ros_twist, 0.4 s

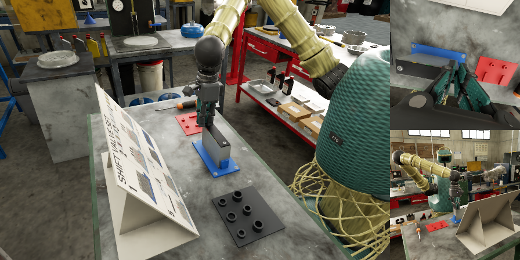R 673 -112 120, 3 1 -100, 4 -100 0, 9. Camera 876 511 554, -21 -78 -59, -97 26 1

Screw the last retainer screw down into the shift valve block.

twist: {linear: {x: -0.015, y: -0.026, z: 0.000}, angular: {x: -0.01, y: 0.00, z: -2.11}}
gripper: {position: 0.000}
